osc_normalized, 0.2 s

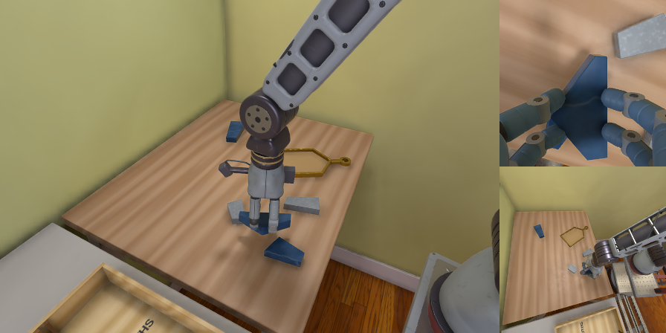R 711 44 80, 0 0 -100, 53 -85 0, 32, tips 20 -23 145, 18 25 146, -18 26 146, -18 -25 145. Camera 474 413 550, 48 -64 -61, -80 -60 1

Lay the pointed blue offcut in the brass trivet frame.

[-0.002, -0.065, 0.000, 0.000, 0.000, -0.023, 0.73, 0.000, 0.000, 0.000, 0.000, 0.000, 0.000, 0.000, 0.000, 0.000, 0.000, 0.000, 0.000]
